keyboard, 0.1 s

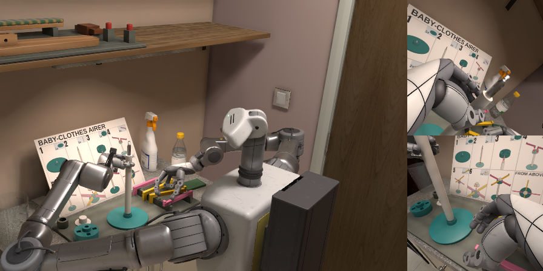R -79 827 1525, -30 76 -57, -88 0 47, 44, tips 14 21 134, 26 81 135, 6 81 135, -11 43 71. L -213 681 1463, 67 29 69, 72 -1 -69, 20, tips 15 -32 134, 26 -67 136, 7 -68 136, -11 -47 60. Base. Camera 922, 3 36 93, 100 -8 0

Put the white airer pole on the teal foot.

L> z2 thumb 0 2 0 index 0 -2 0 middle 0 -2 0
